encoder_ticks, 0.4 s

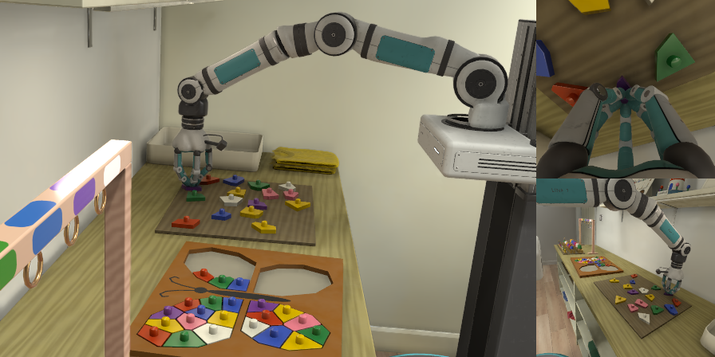R joints 12 71 50 0 59 -21, 758 -149 794, 0 0 -100, 99 16 0, 8, tips 0 -14 146, 11 -4 146, 6 9 145, -7 9 146, -13 -4 146. Torso joints 677. Base. Camera 493 1521 1313, 3 -96 -28, -100 -5 7
2187,2853,2622,2051,2718,1805,8,0,-14,146,11,-4,146,6,9,145,-7,9,146,-13,-4,146,677,0,0,2048

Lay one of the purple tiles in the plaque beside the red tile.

2168,2784,2681,2050,2728,1684,0,0,-3,139,-6,2,135,-4,-5,135,4,-5,135,4,1,135,677,0,0,2048
